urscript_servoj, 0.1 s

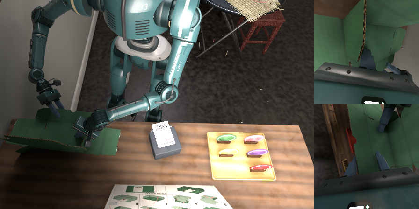R joints -1 55 -26 96 105 -35 -132, 428 -255 13, 46 67 -58, 68 15 72, 50. L joints 37 1 -54 68 45 -55 47, 502 -123 17, 23 -59 -77, -2 -80 60, 0. Torso joints 429. Base. Camera 755 301 939, -50 -12 -86, -30 95 5
servoj([-0.0160, 0.9674, -0.4573, 1.6725, 1.8262, -0.6134, -2.3003]) # right
rq_move(139) # right
servoj([0.6499, 0.0121, -0.9358, 1.1916, 0.7898, -0.9646, 0.8128]) # left
rq_move(255) # left
set_torso([0.429])
set_base([0.000, 0.000, 0.0000])

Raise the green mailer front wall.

servoj([0.0536, 1.0337, -0.5165, 1.7235, 1.7775, -0.6130, -2.1529]) # right
servoj([0.6457, -0.0042, -0.9446, 1.1392, 0.7860, -0.9488, 0.8021]) # left
rq_move(243) # left
set_torso([0.428])
set_base([0.000, 0.000, -0.0003])
